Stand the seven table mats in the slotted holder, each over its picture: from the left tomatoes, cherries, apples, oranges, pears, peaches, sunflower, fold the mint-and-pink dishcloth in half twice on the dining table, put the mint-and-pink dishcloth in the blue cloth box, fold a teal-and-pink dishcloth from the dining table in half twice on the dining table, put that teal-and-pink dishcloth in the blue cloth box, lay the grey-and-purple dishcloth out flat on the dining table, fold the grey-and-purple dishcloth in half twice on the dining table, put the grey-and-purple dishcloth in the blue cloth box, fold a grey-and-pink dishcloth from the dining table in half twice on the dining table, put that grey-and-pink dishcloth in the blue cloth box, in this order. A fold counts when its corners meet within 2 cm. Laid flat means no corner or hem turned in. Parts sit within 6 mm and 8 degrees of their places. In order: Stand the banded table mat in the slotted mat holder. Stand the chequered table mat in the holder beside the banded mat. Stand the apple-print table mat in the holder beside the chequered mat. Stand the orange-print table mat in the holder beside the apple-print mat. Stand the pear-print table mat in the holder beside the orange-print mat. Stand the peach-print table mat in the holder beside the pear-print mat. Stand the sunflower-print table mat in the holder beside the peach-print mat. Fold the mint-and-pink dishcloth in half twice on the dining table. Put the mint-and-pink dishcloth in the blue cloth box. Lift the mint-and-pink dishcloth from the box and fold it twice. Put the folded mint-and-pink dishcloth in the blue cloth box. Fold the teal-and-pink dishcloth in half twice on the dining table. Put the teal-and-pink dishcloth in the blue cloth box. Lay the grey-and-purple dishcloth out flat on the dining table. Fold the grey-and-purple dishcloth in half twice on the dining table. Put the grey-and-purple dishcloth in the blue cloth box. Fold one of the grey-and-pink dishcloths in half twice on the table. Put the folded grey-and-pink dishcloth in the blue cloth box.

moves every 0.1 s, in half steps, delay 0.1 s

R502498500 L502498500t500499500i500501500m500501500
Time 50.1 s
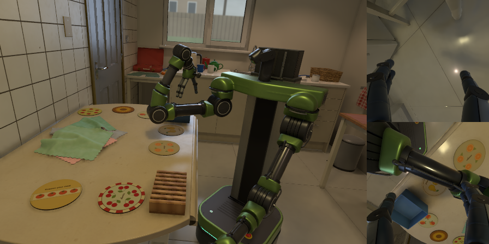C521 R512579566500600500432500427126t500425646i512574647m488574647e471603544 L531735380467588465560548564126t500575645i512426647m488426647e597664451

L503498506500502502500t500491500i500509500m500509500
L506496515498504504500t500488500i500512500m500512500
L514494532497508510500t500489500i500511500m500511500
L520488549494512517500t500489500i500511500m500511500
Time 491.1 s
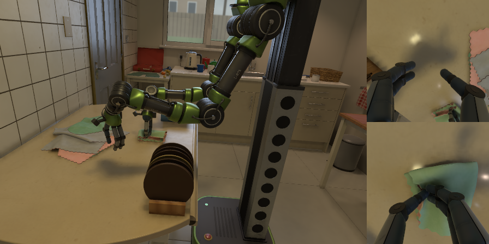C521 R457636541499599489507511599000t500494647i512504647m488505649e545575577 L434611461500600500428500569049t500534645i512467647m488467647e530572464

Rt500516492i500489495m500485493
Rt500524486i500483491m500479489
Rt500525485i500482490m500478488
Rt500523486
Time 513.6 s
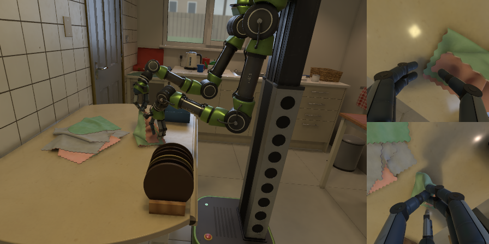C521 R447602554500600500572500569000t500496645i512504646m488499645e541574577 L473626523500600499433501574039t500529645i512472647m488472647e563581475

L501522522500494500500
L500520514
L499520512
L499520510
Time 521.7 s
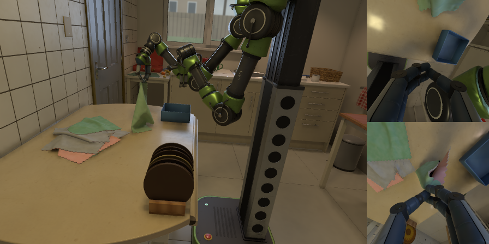C521 R446567579500599490572507569000t500496645i512504646m488499645e526566588 L503567566502593537482464591000t500504644i512496646m488496646e553579486

R502498498500500502500
hold
L502498498
hold
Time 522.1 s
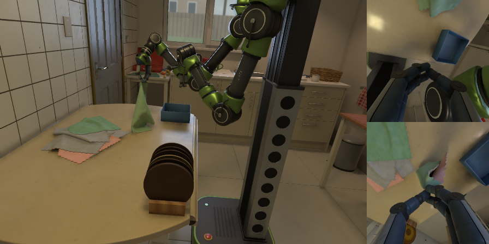C521 R446567579499599490572508569000t500496645i512504646m488499645e526566588 L503567566502593537482464591000t500504644i512496646m488496646e553579486

hold
hold
L502498496
hold
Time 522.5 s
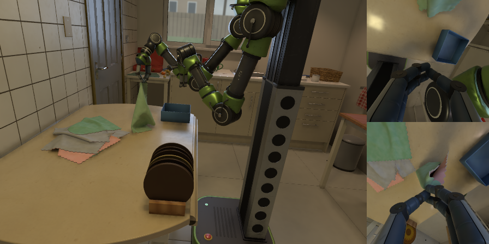C521 R446567579499599490572508569000t500496645i512504646m488499645e526566588 L503567566502593537482464591000t500504644i512496646m488496646e553579486

hold
Lt500500499
Lm500500499
Lm500500499
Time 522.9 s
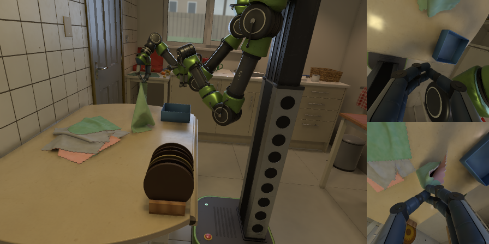C521 R446567579499599490572508569000t500496645i512504646m488499645e526566588 L503567566502593537482464591000t500504644i512496646m488497646e553579486

Lm500499500
Lm500500501
hold
hold
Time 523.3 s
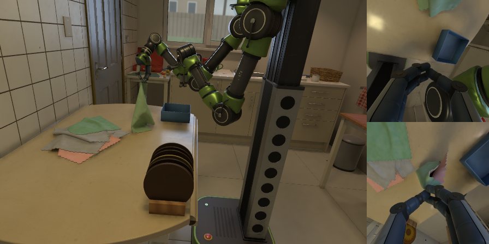C521 R446567579499599490572508569000t500496645i512504646m488499645e526566588 L503567566502593537482464591000t500504643i512496646m488496646e553579486

hold
hold
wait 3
R500502498 L499504494t500501501m500499500
R498506496 L496510485498498500500t500510502i500491501m500490501
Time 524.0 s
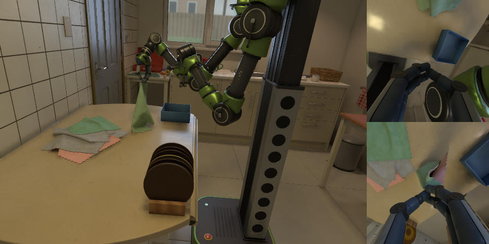C521 R446567579499599490572508569000t500496645i512504646m488499645e526566588 L503567566502593537482464591000t500505644i512496646m488496646e553579486

R495514493502502500500 L490520469494496501500t500524502i500480501m500479501
R491520491504502498500 L485528456490494501500t500528501i500475500m500474500
R487526488506504499500 L481538441488492501500t500521500i500477500m500478500
R485530488508504499500 L476546433486490498500
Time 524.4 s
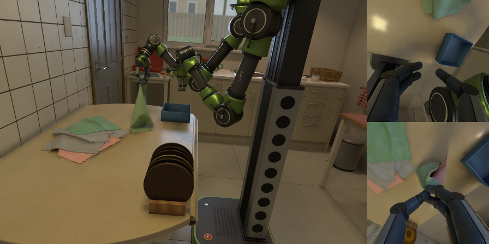C521 R444571578500600492573506568000t500496645i512504646m488499645e527567587 L500573558501595532478469592045t500533646i512471647m488470647e555579483

R485534488508504501500 L475550426484488498500i500493500
R485534488508504501500 L473552426484488498500
R483534488508504501500 L473552426482488500500t500499500m500500499
R483534488 L472552428482488500500t500499500
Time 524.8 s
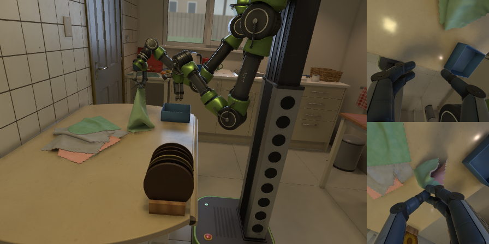C521 R441576576499600496574503567000t500496645i512504646m488499645e528567585 L495581547500597524472477593050t500535645i512467647m488467647e559580478

R483536490506502501500 L475550426482488500500
R481536492504504500500 L473550426484488500500
R481534494504504500500 L473550426484488500500
R481534494504504500500 L472552428484488500500m500500501
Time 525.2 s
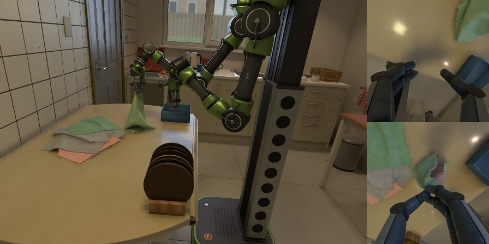C521 R438583575500600499576501565000t500496645i512504646m488499645e528567583 L490590534500599515465486593049t500534645i512467647m488467646e562581475

R480534496 L472552428484490500500
R480534498502504500500 L474552428484490498500
R480534500 L476546433484490498500
R480534498500504500500 L479540441486490500500
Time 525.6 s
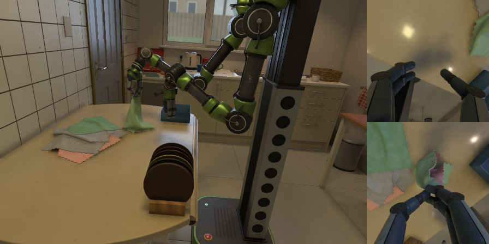C521 R434589574500600500577500564000t500496645i512504646m488499645e527567583 L485599522500600506459495591050t500534645i512467647m488467647e565581473

R480534498 L485530456488492501500
R480532498500504502500 L489520471
R484530500 L496510483
R486528500
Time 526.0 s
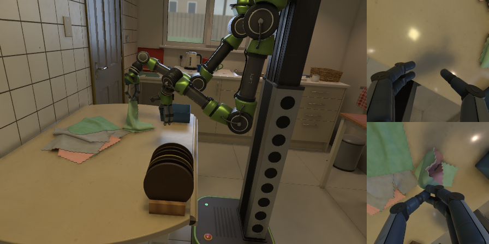C521 R430595574500600500578500562000t500496645i512504646m488499645e526566583 L482603516500600501456499590049t500534645i512467647m488467647e565581473

R490520501500502502500
R494514499500502500500
hold
hold
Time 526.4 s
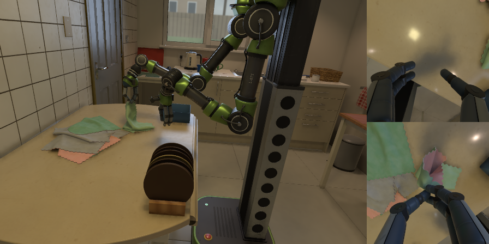C521 R428598574500600500579500562000t500496645i512504646m488499645e526566583 L482603515500600500456500590049t500534645i512467647m488467647e566581473

hold
R502498500
hold
hold
R500504504500500502500
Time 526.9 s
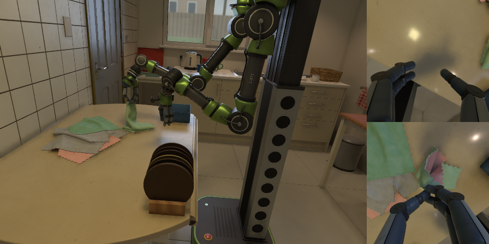C521 R428598574500600500579500562000t500496645i512504646m488499645e526566583 L482603515500600500456500590049t500534645i512467647m488467647e566581473

R495510507
R490522515498500504500
R485532522495500505500
R482542528495500507500
